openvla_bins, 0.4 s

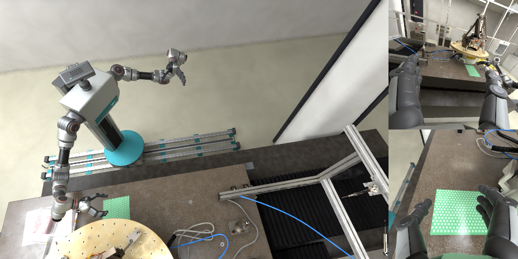R -559 466 1319, 81 20 55, 23 76 -61, 92, tips 0 -53 147, 23 56 148, 0 56 148, -23 56 148. L -139 -320 1394, 5 90 -43, -99 -2 -17, 126, tips 0 76 145, 23 -74 147, 0 -74 147, -23 -74 147. Base. Camera 2371, 0 -49 -87

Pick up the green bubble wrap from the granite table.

132 177 148 130 118 146 214 128 128 128 128 128 128 128 128 128 128 128 128 128 128 128 128 128 128 255 128 128 128 128 128 128 128 128 128 128 128 128 128 128 128
